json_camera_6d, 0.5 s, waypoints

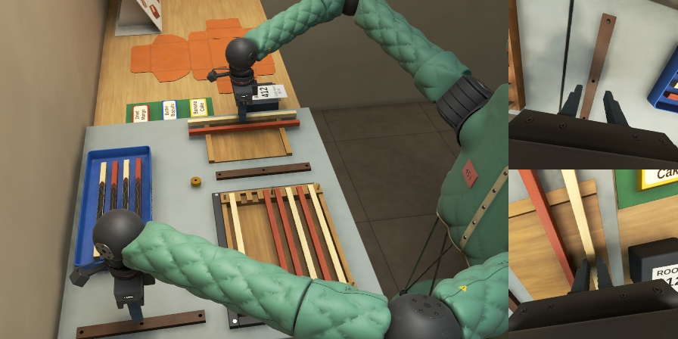R -37 -162 1587, -1 75 66, -15 -66 74, 13. L -230 266 1036, 0 75 67, -16 -66 74, 40. Camera 966, 0 -75 -67
{"right": {"position": [-0.037, -0.162, 1.587], "rotation": [-0.988, 0.098, -0.118, -0.153, -0.658, 0.738], "gripper": 0.013}, "left": {"position": [-0.230, 0.266, 1.036], "rotation": [-0.986, 0.107, -0.125, -0.165, -0.657, 0.736], "gripper": 0.040}}

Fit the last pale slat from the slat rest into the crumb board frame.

{"right": {"position": [-0.037, -0.181, 1.568], "rotation": [-0.990, 0.093, -0.110, -0.144, -0.658, 0.739], "gripper": 0.007}, "left": {"position": [-0.230, 0.266, 1.036], "rotation": [-0.986, 0.107, -0.126, -0.165, -0.656, 0.736], "gripper": 0.040}}
